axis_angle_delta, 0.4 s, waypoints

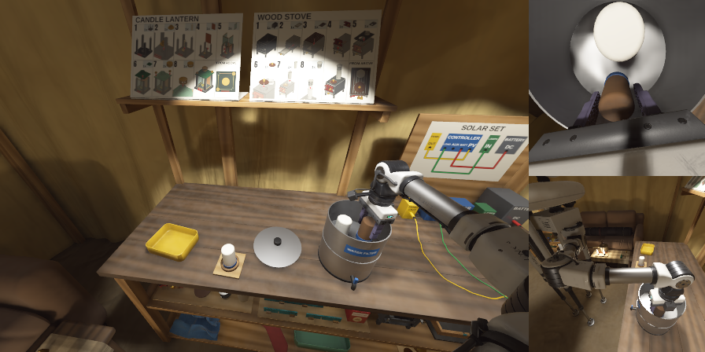R 796 -161 179, -1 1 -100, 90 43 0, 58. Base. Camera 255 29 677, 80 27 -54, 32 -95 0

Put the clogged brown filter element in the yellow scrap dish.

position: 0.0 0.0 0.0; rotation: -0.01 0.01 1.00 0.4; gripper: 1.1
base: 0.0 0.0 0.0
